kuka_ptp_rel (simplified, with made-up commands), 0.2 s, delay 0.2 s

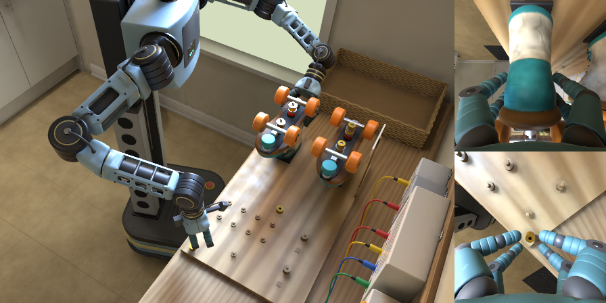R joints 107 126 -125 119 -107 73 -122, 248 -498 71, 7 4 -100, 50 -87 0, 22, tips 19 -19 109, 19 19 109, -19 21 131, -19 -21 131. L joints 67 26 -82 76 -56 62 12, 466 -52 155, -28 -77 -57, 94 -34 0, 66, tips 19 41 131, 19 -41 131, -19 -42 131, -19 42 131. Torso joints 718. Base. Camera 418 -1084 1118, -11 65 -75, 98 19 2

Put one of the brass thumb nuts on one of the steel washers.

R: PTP_REL {A1 -0.69, A2 -1.11, A3 -1.36, A4 -0.98, A5 -0.08, A6 -2.19, A7 0.37}
R: GRIP(21.9)
L: PTP_REL {A1 0.03, A2 0.03, A3 0.01, A4 0.06, A5 0.01, A6 0.01, A7 0.04}
L: GRIP(51.7)
L: SET_ring({ring_x 0.0, ring_y 1.0, ring_z 0.0})
